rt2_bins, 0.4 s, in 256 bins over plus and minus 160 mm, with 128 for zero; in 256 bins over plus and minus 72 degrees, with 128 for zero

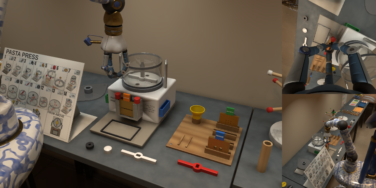R 382 -272 234, 0 6 -100, 94 -35 -2, 19, tips 0 -16 146, 15 9 145, -16 9 145. Base. Camera -490 -583 654, 85 21 -48, 23 -97 -2

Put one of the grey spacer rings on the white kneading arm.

0 186 97 161 128 128 134 248 128 128 128 128 128 128 128 128 128 128 128 128
